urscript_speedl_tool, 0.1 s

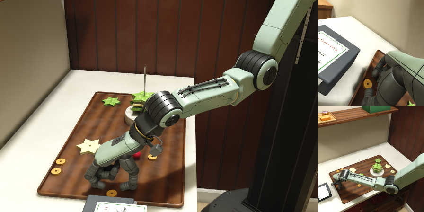R -99 599 647, 0 100 -8, -100 0 5, 20, tips 22 29 129, 23 84 130, 8 52 90, -14 48 80. Base. Camera 624, 2 47 88, 100 -4 0

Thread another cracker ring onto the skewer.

speedl(in_tool([0.007, -0.006, 0.005, 0.00, 0.00, 0.00]), a=5)
rq_move(210)
set_thumb([0.000, 0.000, 0.000])
set_index([0.000, 0.000, 0.000])
set_middle([0.000, 0.000, 0.000])
set_ring([0.000, 0.000, 0.000])
set_base([0.000, 0.000, 0.00])
